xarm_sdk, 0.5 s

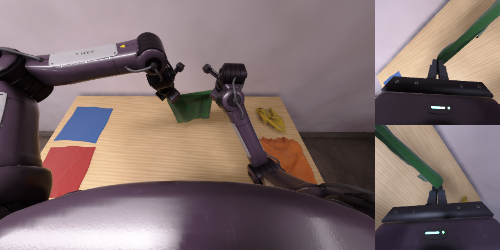R 557 -135 1160, 46 1 -89, 72 -58 37, 3. L 549 81 1161, 47 -1 -88, -63 -71 -33, 4. Base. Head 0 58. Camera 126 0 1593, 53 0 -85, 0 -100 0
right.set_servo_cartesian([557.0, -135.5, 1159.8, 157.1, -16.0, 57.9])
right.set_gripper_position(21)
left.set_servo_cartesian([549.0, 80.7, 1161.4, -159.7, -19.7, -48.6])
left.set_gripper_position(32)
base.move(0.0, 0.0, 0.0)
head.move(0.0, 58.1)

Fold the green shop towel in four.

right.set_servo_cartesian([511.1, -156.3, 1121.6, 157.2, -20.2, 51.1])
right.set_gripper_position(14)
left.set_servo_cartesian([569.3, 46.3, 1122.7, -154.9, -13.5, -64.2])
left.set_gripper_position(46)
